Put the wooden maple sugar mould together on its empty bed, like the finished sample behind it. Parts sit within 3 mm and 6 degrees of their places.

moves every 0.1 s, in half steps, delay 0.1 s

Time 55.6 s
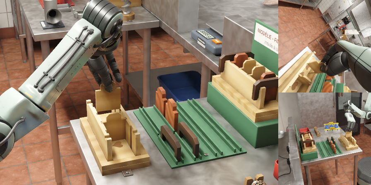C527 R477633521525596514459497591001t520545649i528565650m506563651r484558645e422622441

R500518500
R500522500
R500532500
R501542498
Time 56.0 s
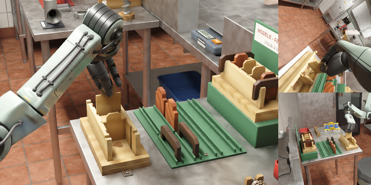C527 R477637521525596514459497591001t520545649i528565650m506563651r484558645e420623440

R500548497
R498546499
R500536500
R500524500
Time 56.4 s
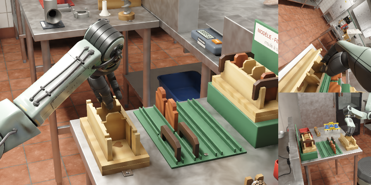C527 R477647521525596514459497591001t520545649i528565650m506563651r484558645e417624437

R500510500
hold
hold
Rt500507498i500496499m500496498
